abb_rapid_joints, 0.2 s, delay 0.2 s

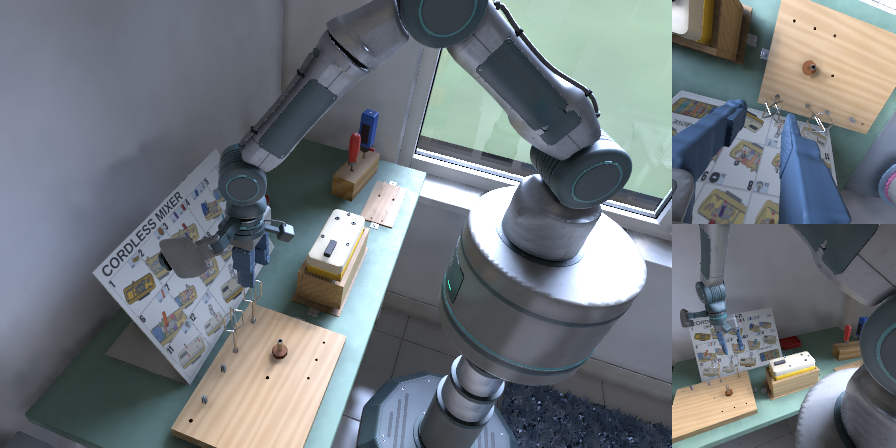R joints -19 46 98 -1 36 27, 570 185 964, -1 -1 -100, 12 99 -1, 46. Torso joints 320. Base. Camera 351 767 1661, 8 -75 -66, -97 -20 10
MoveAbsJ [-19.0,46.4,98.2,-0.7,35.9,26.7], vmax, fine, tool0;
g_MoveTo 46.1;
Set_torso [319.5];
Set_base [0.0,0.0,0.0];

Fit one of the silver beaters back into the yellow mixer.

MoveAbsJ [-18.8,51.9,97.5,-0.2,30.8,26.5], vmax, fine, tool0;
Set_base [0.1,-0.1,0.0];
